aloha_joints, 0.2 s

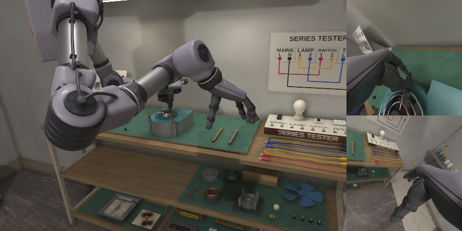R joints -24 56 140 26 -69 42, 380 -360 334, 0 0 -100, 100 0 0, 96, tips 15 -12 123, 26 105 124, 5 106 125, -16 106 122, -40 102 103. L joints 11 4 71 -33 -87 100, 445 412 112, 0 0 -100, 13 -99 0, 5, tips 15 -32 124, 22 -61 126, 5 -44 74, -11 -40 66, -27 -38 59. Torso joints 650. Base. Camera 14 -1007 667, 28 88 -38, 94 -33 -8
[0.198, 0.070, 1.237, -0.573, -1.523, 1.737, 0.06, 0.015, -0.032, 0.124, 0.022, -0.061, 0.126, 0.005, -0.044, 0.074, -0.011, -0.040, 0.066, -0.027, -0.038, 0.059, -0.416, 0.973, 2.440, 0.446, -1.210, 0.739, 1.00, 0.015, -0.012, 0.123, 0.026, 0.105, 0.124, 0.005, 0.106, 0.125, -0.016, 0.106, 0.122, -0.040, 0.102, 0.103, 0.650, 0.000, 0.000, 0.000]

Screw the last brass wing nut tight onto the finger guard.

[0.093, 0.095, 1.366, -0.550, -1.341, 1.453, 0.00, 0.015, -0.038, 0.122, 0.021, -0.055, 0.124, 0.005, -0.044, 0.073, -0.011, -0.040, 0.065, -0.027, -0.038, 0.059, -0.417, 0.973, 2.440, 0.446, -1.210, 0.739, 1.00, 0.015, -0.012, 0.123, 0.026, 0.105, 0.124, 0.005, 0.106, 0.125, -0.016, 0.106, 0.122, -0.040, 0.102, 0.103, 0.650, 0.000, 0.000, 0.000]
